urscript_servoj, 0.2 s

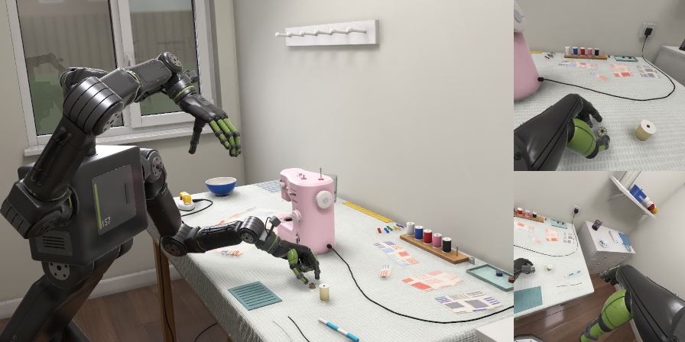R joints 136 7 -82 95 -80 98 -91, 356 66 464, 0 0 -100, 100 0 0, 96, tips 15 -12 123, 21 106 124, 4 106 125, -13 107 122, -28 104 102. L joints -2 27 -1 113 3 -61 86, 504 330 30, 54 -35 -76, -54 -84 0, 15, tips 15 -26 124, 16 -69 125, 6 -44 74, -10 -40 65, -22 -39 59. Torso joints 373. Camera 939 -1101 718, -37 90 -23, 93 36 -6
servoj([2.3733, 0.1297, -1.4342, 1.6660, -1.3985, 1.7103, -1.5819]) # right
rq_move(0) # right
set_thumb([0.015, -0.012, 0.123]) # right
set_index([0.021, 0.106, 0.124]) # right
set_middle([0.004, 0.106, 0.125]) # right
set_ring([-0.013, 0.107, 0.122]) # right
set_little([-0.028, 0.104, 0.102]) # right
servoj([-0.0327, 0.4769, -0.0220, 1.9661, 0.0602, -1.0678, 1.4970]) # left
rq_move(215) # left
set_thumb([0.015, -0.026, 0.124]) # left
set_index([0.016, -0.069, 0.125]) # left
set_middle([0.006, -0.044, 0.074]) # left
set_ring([-0.010, -0.040, 0.065]) # left
set_little([-0.022, -0.039, 0.059]) # left
set_torso([0.373])

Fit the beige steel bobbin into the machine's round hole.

servoj([-0.0252, 0.4656, -0.0265, 1.9555, 0.0456, -1.0688, 1.5017]) # left
rq_move(216) # left
set_thumb([0.014, -0.023, 0.125]) # left
set_index([0.015, -0.071, 0.126]) # left
set_middle([0.006, -0.044, 0.075]) # left
set_ring([-0.010, -0.040, 0.066]) # left
set_little([-0.022, -0.039, 0.060]) # left
